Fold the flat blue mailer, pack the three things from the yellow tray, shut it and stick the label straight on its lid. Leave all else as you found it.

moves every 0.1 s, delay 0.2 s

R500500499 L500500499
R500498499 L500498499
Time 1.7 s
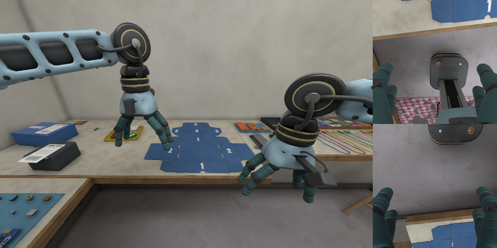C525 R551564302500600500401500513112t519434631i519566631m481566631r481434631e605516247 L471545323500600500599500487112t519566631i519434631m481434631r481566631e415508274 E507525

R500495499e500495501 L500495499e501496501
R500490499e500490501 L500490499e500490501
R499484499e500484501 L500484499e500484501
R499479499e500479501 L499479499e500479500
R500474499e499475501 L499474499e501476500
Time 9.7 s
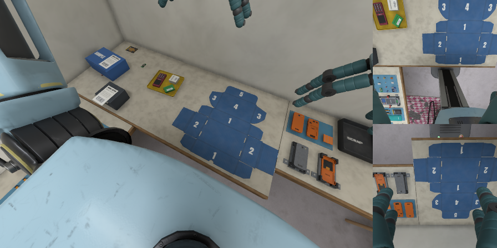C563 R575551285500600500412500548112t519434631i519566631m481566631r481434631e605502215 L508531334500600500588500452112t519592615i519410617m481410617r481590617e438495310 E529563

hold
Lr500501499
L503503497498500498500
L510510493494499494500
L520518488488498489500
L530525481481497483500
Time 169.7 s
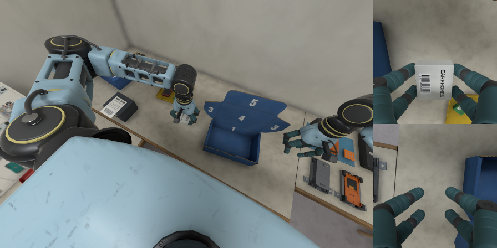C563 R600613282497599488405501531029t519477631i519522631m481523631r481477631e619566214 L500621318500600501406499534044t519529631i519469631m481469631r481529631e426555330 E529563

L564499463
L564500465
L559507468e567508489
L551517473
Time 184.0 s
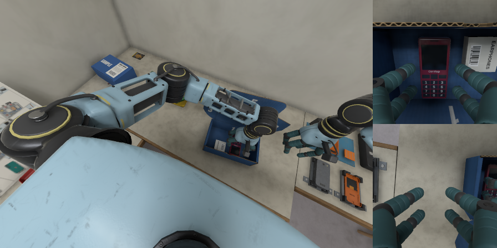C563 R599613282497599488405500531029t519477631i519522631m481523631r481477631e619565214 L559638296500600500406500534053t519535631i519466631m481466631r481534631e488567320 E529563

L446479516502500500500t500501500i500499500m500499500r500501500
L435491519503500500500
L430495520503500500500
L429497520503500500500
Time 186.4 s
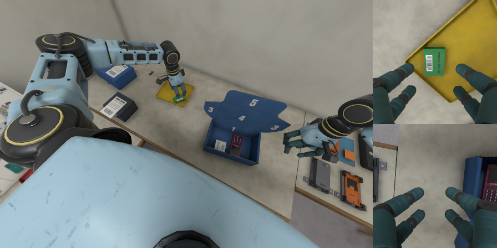C563 R600613282497599488405500531029t519477631i519522631m481523631r481477631e619565214 L489630368509599505458500591056t519536631i519464631m481464631r481536631e420554328 E529563

hold
L500503500t500499500i500501500m500501500r500499500
L500509500
L501516501t500498500i500503500m500503500r500497500
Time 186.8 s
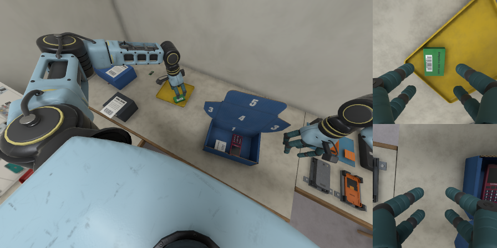C563 R600613282497599488405500531029t519477631i519522631m481523631r481477631e619565214 L489630368509599504458500591056t519536631i519464631m481464631r481536631e420554328 E529563

L502522502t500494500i500509499m500509499r500491499
L502524502t500497500i500504500m500504500r500496500
L501522501t500500501i500500501m500499500r500500501
L500519499i500497501r500503501
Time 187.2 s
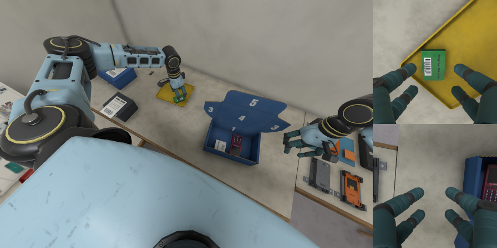C563 R600613282497599488405500531029t519477631i519522631m481523631r481477631e619565214 L489636369509599504458500591048t519532631i519469630m481469631r481531631e422555329 E529563

L499516499t500501500m500498500
L500512498t500495500i500505500m500505500r500495500
L501506497m500505500
Lt500495500m500505500r500494500
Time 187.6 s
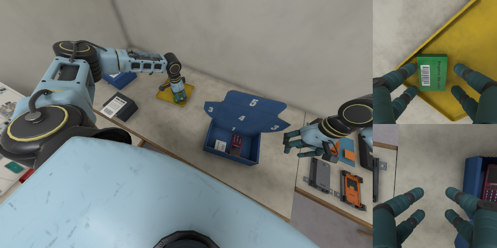C563 R600613282497599488405500531029t519477631i519522631m481523631r481477631e619565214 L489642369509600504458500591050t519534631i519467631m481467631r481533631e424558329 E529563

L500500497500501500500t500494500i500505500m500505500r500494500
Lt500494500i500505500m500505500r500494500
Lt500498499i500504499m500503499r500496499
Lt500495498i500511497m500510498r500490497
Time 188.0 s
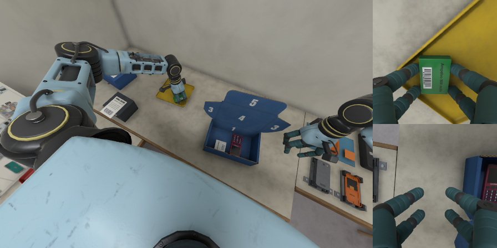C563 R600613282497599488405500531029t519477631i519522631m481523631r481477631e619565214 L490644368509599504458500591040t519528631i519472631m481472631r481528632e424559329 E529563

Lt500490497i500517495m500516496r500484495
Lt500489497i500518495m500517495r500483495
hold
hold
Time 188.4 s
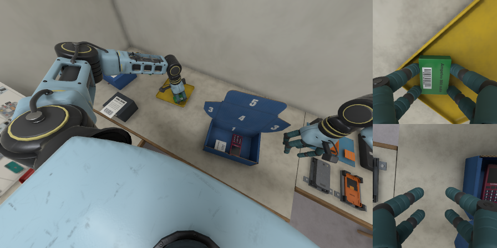C563 R600613282497599488405500531029t519477631i519522631m481523631r481477631e619565214 L490644368509599504458500591037t519527631i519473631m481473631r481526631e424559329 E529563

hold
hold
L501499499
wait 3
L499492499
L500484499
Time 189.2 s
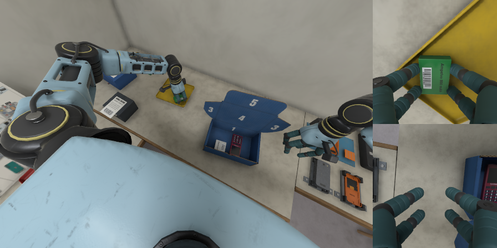C563 R600613282497599488405500531029t519477631i519522631m481523631r481477631e619565214 L490644368509599504458500591037t519526631i519473631m481473631r481526631e424559329 E529563

L502470499500499500500e497487501
L507460499500497500500
L518455498500491500500
L528456494500485500500
